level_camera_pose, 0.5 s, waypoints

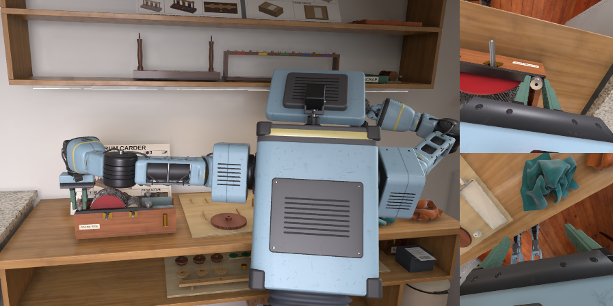R 495 375 1455, 0 100 0, 100 0 -10, 110. L -525 525 1300, 0 100 0, -99 0 -17, 24. Base. Camera 654, 1 24 97, 100 -2 0
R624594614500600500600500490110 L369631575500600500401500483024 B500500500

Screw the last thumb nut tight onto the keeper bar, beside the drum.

L369631575499600500435499576019
